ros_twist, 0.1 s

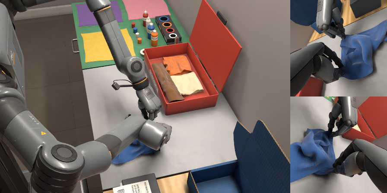R 532 -226 38, 0 0 -100, 58 81 0, 0, tips 12 39 124, 23 47 124, 6 44 64, -13 41 57. L 535 -97 36, -1 1 -100, -46 89 2, 0, tips 17 -40 122, 24 -55 123, 6 -45 63, -14 -43 56. Base. Camera 300 -844 971, 20 67 -72, 96 -28 1

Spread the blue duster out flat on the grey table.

right_twist: {linear: {x: 0.003, y: 0.001, z: 0.103}, angular: {x: 0.00, y: 0.00, z: 0.00}}
right_gripper: {position: 0.000}
right_thumb: {thumb_x: 0.000, thumb_y: 0.000, thumb_z: 0.000}
right_index: {index_x: 0.000, index_y: 0.000, index_z: 0.000}
right_middle: {middle_x: 0.000, middle_y: 0.000, middle_z: 0.000}
right_ring: {ring_x: -0.001, ring_y: 0.010, ring_z: -0.006}
left_twist: {linear: {x: -0.004, y: 0.000, z: 0.101}, angular: {x: 0.00, y: 0.00, z: 0.00}}
left_gripper: {position: 0.000}
left_thumb: {thumb_x: 0.009, thumb_y: -0.014, thumb_z: 0.003}
left_index: {index_x: 0.000, index_y: 0.000, index_z: 0.000}
left_middle: {middle_x: 0.000, middle_y: 0.000, middle_z: 0.000}
left_ring: {ring_x: 0.000, ring_y: 0.000, ring_z: 0.000}
cmd_vel: {linear: {x: 0.000, y: 0.000}, angular: {z: 0.00}}
